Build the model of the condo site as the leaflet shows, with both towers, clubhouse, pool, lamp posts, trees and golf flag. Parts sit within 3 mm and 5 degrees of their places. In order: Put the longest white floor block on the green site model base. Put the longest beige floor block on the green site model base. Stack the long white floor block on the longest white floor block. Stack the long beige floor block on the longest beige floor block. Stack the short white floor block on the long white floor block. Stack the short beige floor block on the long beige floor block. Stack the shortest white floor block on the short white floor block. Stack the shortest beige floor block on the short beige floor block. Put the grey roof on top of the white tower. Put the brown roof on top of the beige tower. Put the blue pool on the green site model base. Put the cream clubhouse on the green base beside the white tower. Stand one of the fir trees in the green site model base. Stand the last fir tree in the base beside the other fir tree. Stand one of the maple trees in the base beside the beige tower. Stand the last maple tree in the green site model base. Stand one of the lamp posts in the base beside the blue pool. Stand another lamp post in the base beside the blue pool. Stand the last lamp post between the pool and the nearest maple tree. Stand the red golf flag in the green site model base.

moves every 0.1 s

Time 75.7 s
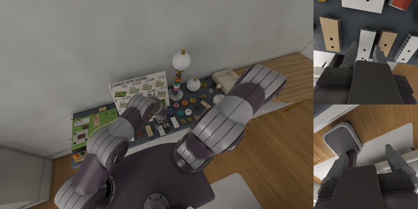C556 R576683314500600500600500508094e568556308 L507708343500600500594500535042e488591311

L499514499
L499510499
L499506499
L499503500
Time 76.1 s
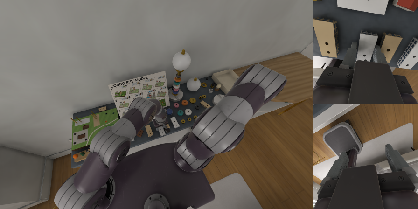C556 R576683314500600500600500508094e568556308 L507713343500600500594500535042e488596312

hold
L500500499
hold
hold
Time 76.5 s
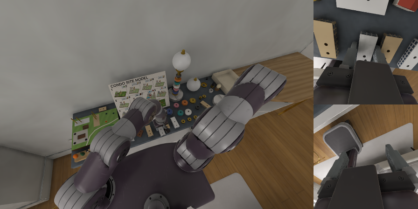C556 R576683314500600500600500508094e568556308 L507713343500600500594500535042e489596312

L499499499500500500460
L499499499500500500460
L499499500500500500465
hold
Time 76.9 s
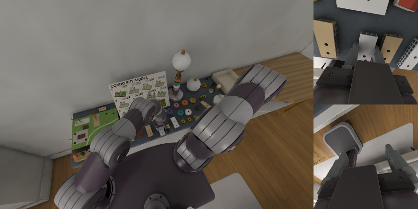C556 R576683314500600500600500508094e568556308 L507713343500600500594500535035e488596312

L500498499
L500493499
L499486499
L497476499500501500500
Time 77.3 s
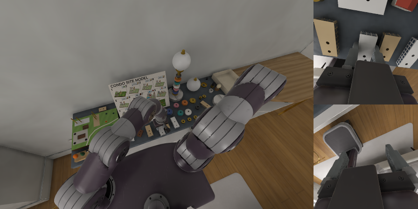C556 R576683314500600500600500508094e568556308 L507711343500600500594500535035e488594312

L491469500500503500500
L472472502500508500500
L453480503500514500500
L442486503500517501500
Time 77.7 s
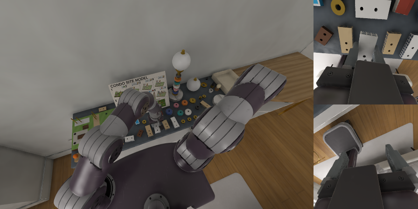C556 R576683314500600500600500508094e568556308 L496700344501600500597499523035e480582312

L439489504500518501500
L439491504500518501500
L440492504500518501500
L440492504500518502500
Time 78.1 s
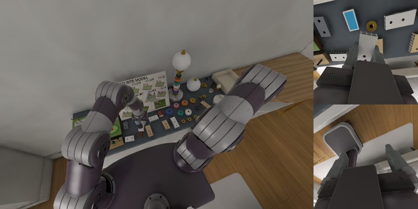C556 R576683314500600500600500508094e569556308 L471696345501600500600499497035e463576315

R500499499 L439491504500518502500
L439491504500519501500
L439491503500519501500
L439491503500518501500
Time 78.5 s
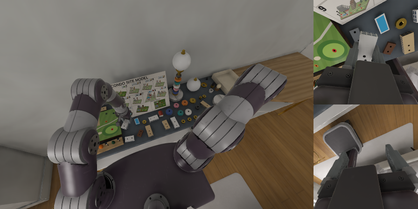C556 R576683314500600500600500508094e569556308 L446692347501600500595499469035e446572315

L439491504500518502500
L439491504500518502500
L439491504500518501500
L439491503500519501500
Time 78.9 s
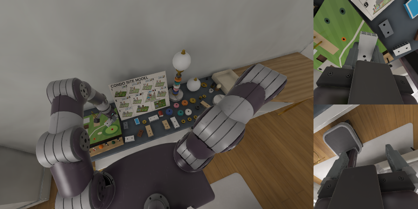C556 R576683314500600500600500508094e569556308 L420688349501600500584499445035e430572313

L438491504500519501500
L438491504500518501500
L439492503500518502500
L439493504500519502500
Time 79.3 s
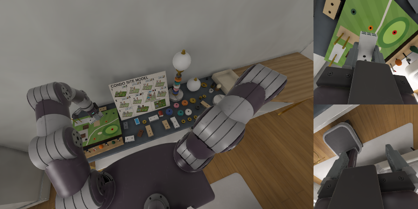C556 R576683314500600500600500508094e569556308 L394685351501600500565499424035e415575311

L439495504500519501500
L440498504500518501500
L442499503500517501500
L455499502501514501500
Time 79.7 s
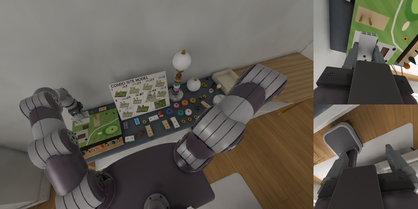C556 R576683314500600500600500508094e569556308 L369684353501600499543499410035e403586308

L470500501501509501500
L485499500500505501500
hold
hold
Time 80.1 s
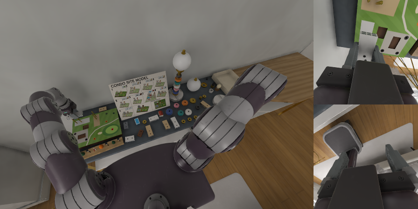C556 R576683314500600500600500508094e570556308 L361684353500600500534499406035e399591308

hold
L500503500
L499507500500499499500
L499507500
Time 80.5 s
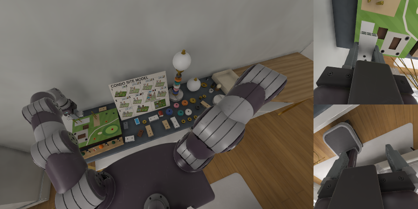C556 R576683314500600500600500508094e569556308 L361685354501600499535499406035e399593308

L500505499
L501503499
L501503499
L500506499
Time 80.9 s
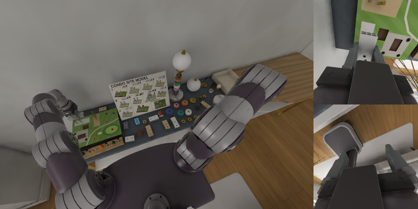C556 R576683314500600500600500508094e569556308 L361688354501600499535499406035e398595308

L500510499
L500517499
L500521500
L500523499
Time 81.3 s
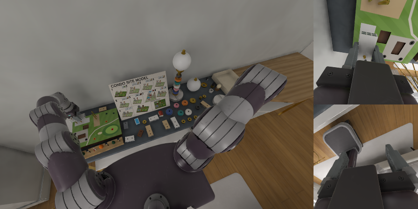C556 R576683314500600500600500508094e569556308 L361695354501600499535499406035e398601309

L500523499
L500524500
L500523500
L500515500
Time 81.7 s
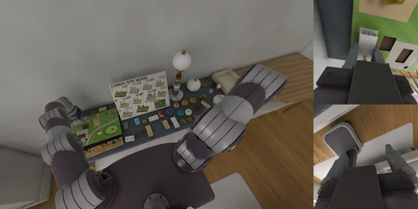C556 R576683314500600500600500508094e569556308 L361705354501600499535499406035e398611309

L500507500
hold
hold
hold
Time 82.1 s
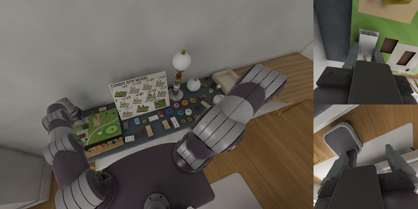C556 R576683314500600500600500508094e569556308 L361707354501600499535499406035e398614309

L500501499501500500510
L500501499501500500507
hold
hold
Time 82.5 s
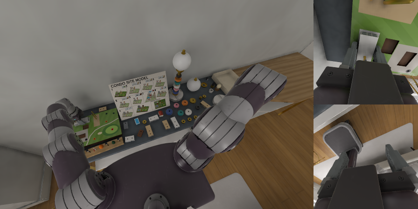C556 R576683314500600500600500508094e569556308 L361708354501600500535499406042e398613309

hold
hold
hold
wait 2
L500490499
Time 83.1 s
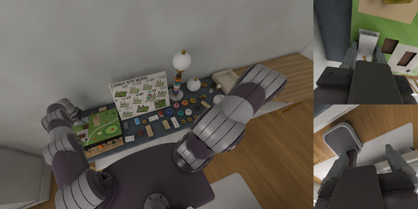C556 R576683314500600500600500508094e569556308 L361707354501600500535499406042e398613309

L502480499500501500500
L512471498500505500500
L525466497500509500500
L537462495500512500500
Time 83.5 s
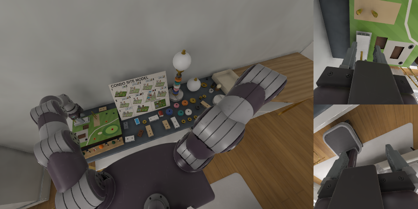C556 R577683314500600500600500508094e569556308 L368695353501600500526500404042e400598309

L546463494500515500500
L554472493499518500500
L559485493499520500500
L561499492499521499500
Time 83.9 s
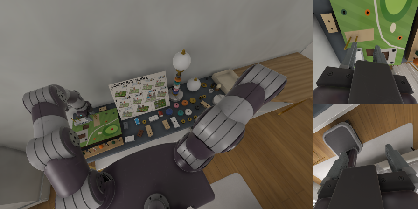C556 R576683314500600500600500508094e569556308 L391685351500600500499500400042e412577310

L561509492500522499500
L562513492500522499500
L562513492500521499500
L562513492500521499500
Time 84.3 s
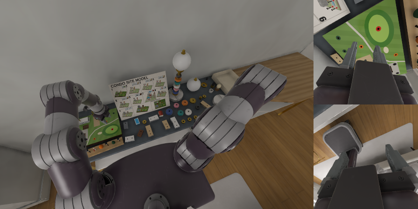C556 R576683314500600500600500508094e569556308 L417691347500600500468500405042e426574313

L562514492500521500500
Re499500500 L562514492500521500500e539503511
L562513492500521499500
L562513492501521499500
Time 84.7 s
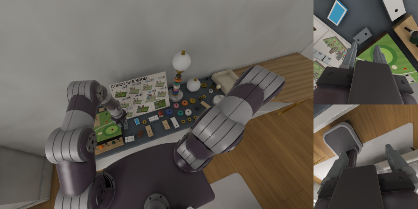C556 R576684314500600499600500508094e569557308 L443698345499600500440499420042e443576316

L559513492501521499500
L546510493500516499500
L531507495500511499500
L516503497
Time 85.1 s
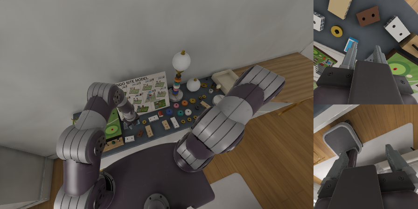C556 R576684314500600500600500508094e568557308 L460702342499600500425499434042e457579317

L505500499500502499500
hold
L500500499
hold
hold
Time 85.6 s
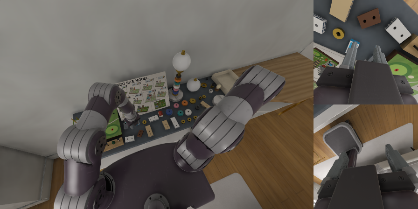C556 R576684314500600500600500508094e569557308 L461702342500600500424500435042e458579317

B500498500
B500494500
B500488500
B500480500
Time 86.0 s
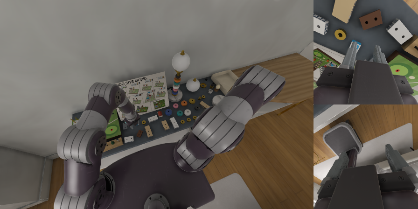C556 R577683314500600500600500508094e570557308 L462702343500600500424500435042e459579317

B500473501
B500467501
B500462500
B500456500
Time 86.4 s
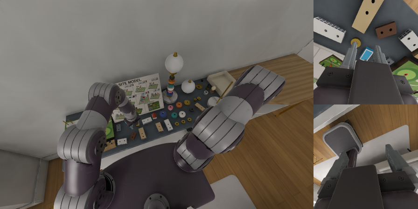C556 R576684314500600500600500508094e569557308 L461702343500600500424500435042e458579317

B500451501
B499446501
B499442500
B500438500
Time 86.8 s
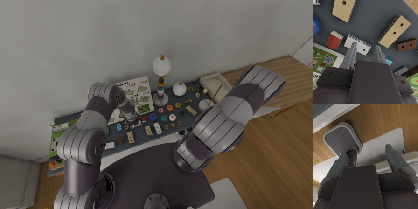C556 R576684314500600500600500508094e569557308 L461702343500600500424500435042e458579317

B500436501
B500433501
B500432501
B500431501
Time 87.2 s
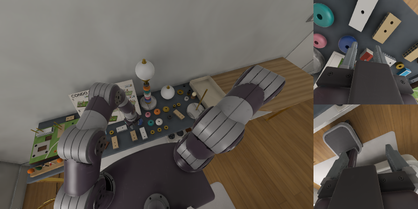C556 R576684314500600500600500508094e569557308 L461702342500600500424500435042e458579317

B500430501
B500431501
B499432501
B499434500
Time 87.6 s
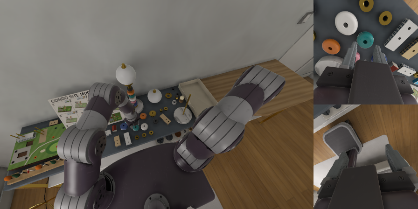C556 R576684314500600500600500508094e568557308 L461702342500600500424500435042e457579317

B500437500
B500439501
B500443501
B500447501
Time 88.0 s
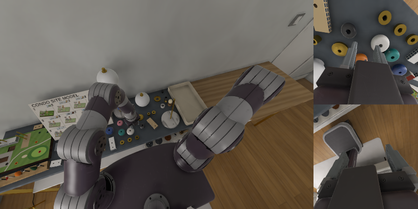C556 R576684314500600500600500508094e568557308 L461702342500600500424500435042e457579317

B500452500
B500457500
B500462500
B500469501
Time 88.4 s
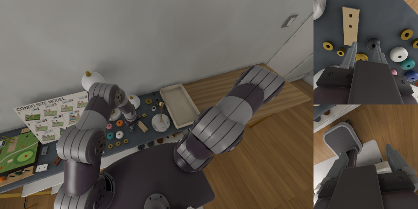C556 R576684314500600500600500508094e568557308 L461702342500600500424500435042e457579317

B499475501
B500482500
R499499498501500500500 B500488500
hold
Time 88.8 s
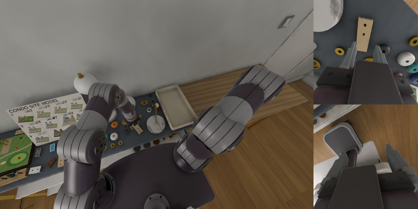C556 R576684314500600500600500508094e568556308 L460702342500600500424500435042e457579317

hold
L499499499
hold
hold
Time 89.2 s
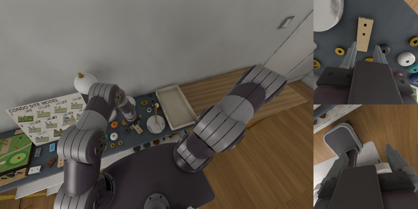C556 R576684314500600500600500508094e570557309 L461702343500600500424500435042e458579317

hold
L507501498500499500500
L511503496500497500500
L508508496
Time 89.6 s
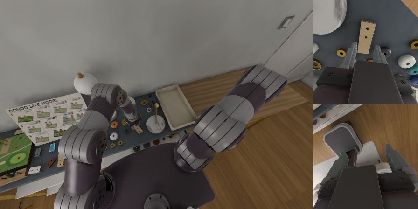C556 R576684314500600500600500508094e570557308 L464703342500600500426500433042e460580317

L503514498
L500520499
L499523499
L499519499
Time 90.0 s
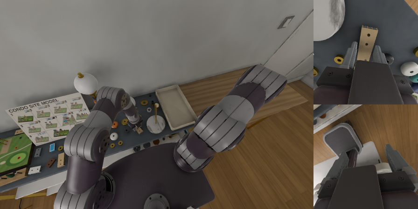C556 R576684314500600500600500508094e570557308 L464711342500600500426499433042e461588319

L500512499
L500506499
L500503499
L499501500
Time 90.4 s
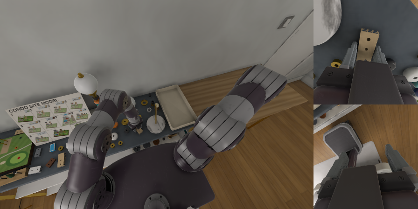C556 R576684314500600500600500508094e570557308 L465715342500600500426500433042e461591320

hold
hold
L500499499
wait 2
L499499499500500500460
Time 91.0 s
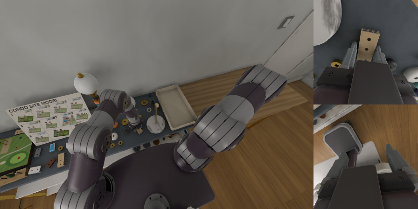C556 R576684314500600500600500508094e570557309 L464715342500600500426500433042e461591320

L499499499500500500460
L500499499501500500465
hold
L500496499500500500500
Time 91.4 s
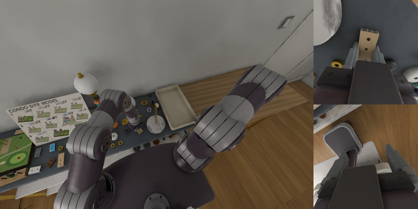C556 R576684314500600500600500508094e570557309 L465715342500600500426500433036e461591320

L499491499
L499483499
L499475498
L500473499
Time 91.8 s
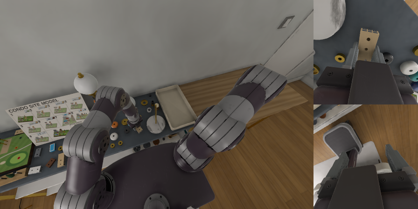C556 R576684314500600500600500508094e570557308 L464707342500600501426500433036e461585318

L500477499
L500484499
L499492499
hold
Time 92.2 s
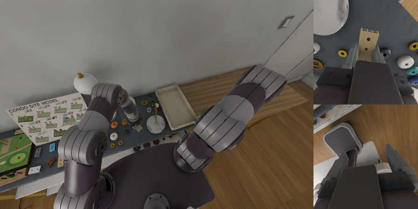C556 R576684314500600500600500508094e570557309 L464701342500600500426500433036e460579316

hold
hold
B500502500
B500507500
B500515500
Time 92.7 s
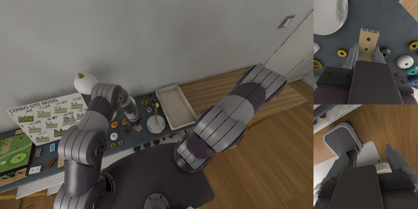C556 R576684314499600500600501508094e569557308 L464701342499600500426500433036e459579316

B500523500
B501531500
B501538499
B501545499
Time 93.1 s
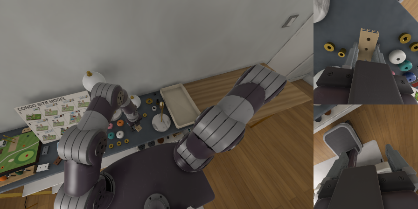C556 R575684314500600500600500508094e569556308 L464701341500600500426500433036e459579316

B500551499
B500556500
B501561500
B501565499
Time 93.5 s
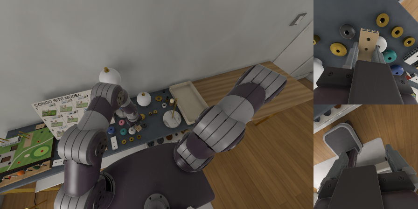C556 R576684314500600500600500508094e569557308 L464701342500600500426500433036e459579316

B501567499
B501569499
B501571499
B501572499
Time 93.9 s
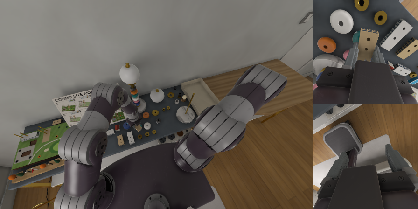C556 R576684314500600500600500508094e569557308 L464701342500600500426500433036e460579316

B501571500
B501569499
B501567499
B501564499
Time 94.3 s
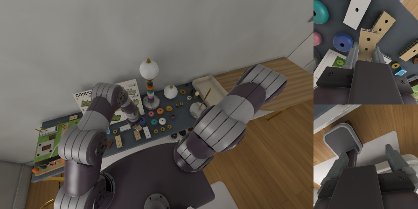C556 R576684314500600500600500508094e570557309 L465701342500600500426500433036e461579316

B501559500
B501554500
B501549499
B500543499
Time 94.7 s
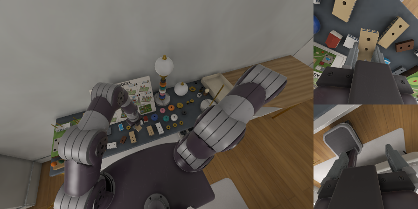C556 R577684314500600500600500508094e571557309 L465701342500600500426500433036e461579316

B500536500
B500528500
B501521500
B501513500
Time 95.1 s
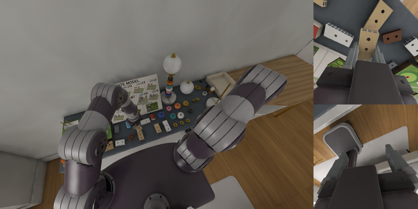C556 R577684314500600500600500508094e571557309 L465701342500600500426500433036e461579317

hold
hold
hold
hold
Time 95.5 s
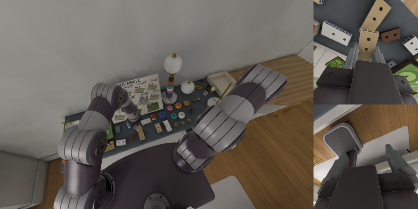C556 R576684314500600500600500508094e570557308 L464701342500600500426500433036e460579316

hold
hold
L490498500500493500500
L480496501500484500500
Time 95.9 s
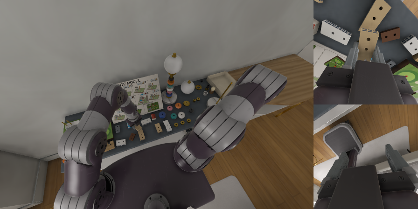C556 R576684314500600500600500508094e570557309 L463701342500600500429500430036e459579316

L467493502500473500500
L456491503500464500500
L451490504500460500500
L450490504500459500500
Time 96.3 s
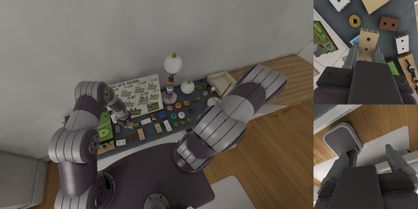C556 R576684314500600500600500508094e570557309 L446698343500600500470500404036e447576316

L449490504500458500500
L449490504500458501500
L449490504500459501500
L450490504500459501500
